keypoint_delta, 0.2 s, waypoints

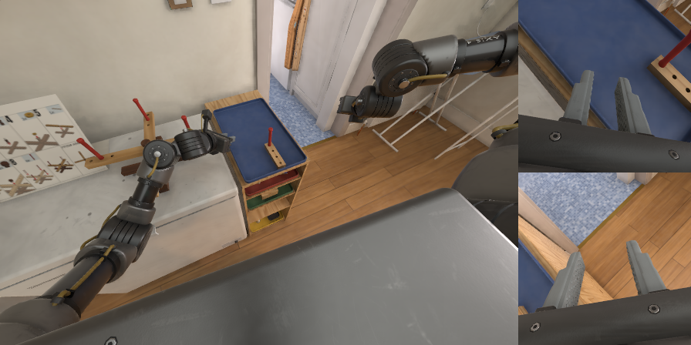R 312 404 523, 15 67 73, 98 0 -20, 46. L -117 505 489, 35 59 72, 90 0 -44, 25. Base. Head -19 57. Camera 1484, 0 84 55, 100 0 0

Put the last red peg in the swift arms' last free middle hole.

R501501500 L547515508510498493512499497 B500500500
